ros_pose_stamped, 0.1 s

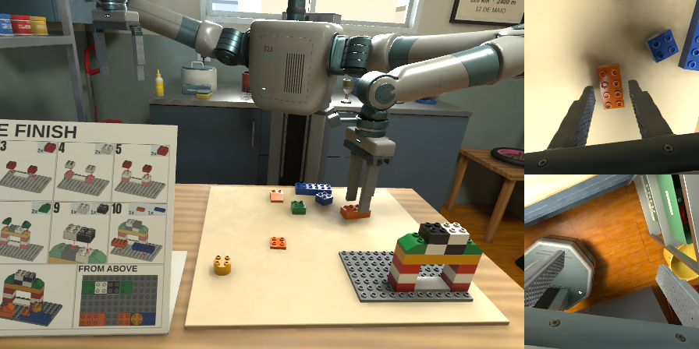R 484 -359 271, 0 0 -100, 0 -100 0, 128. L 471 355 47, 0 0 -100, -76 -65 0, 47. Base. Camera 1198 438 399, -83 -39 -39, -44 90 5
right_pose: {position: {x: 0.4836, y: -0.3590, z: 0.2712}, orientation: {x: -1.000, y: 0.000, z: 0.001, w: 0.000}}
right_gripper: {position: 0.1280}
left_pose: {position: {x: 0.4707, y: 0.3545, z: 0.0468}, orientation: {x: -0.908, y: 0.420, z: 0.003, w: 0.001}}
left_gripper: {position: 0.0473}
base: {forward: 0.0000, left: 0.0000, turn_left: 0.000}

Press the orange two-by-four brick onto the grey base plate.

right_pose: {position: {x: 0.4838, y: -0.3589, z: 0.2711}, orientation: {x: -1.000, y: 0.000, z: 0.000, w: 0.000}}
left_pose: {position: {x: 0.4706, y: 0.3538, z: 0.0299}, orientation: {x: -0.908, y: 0.420, z: 0.002, w: 0.000}}
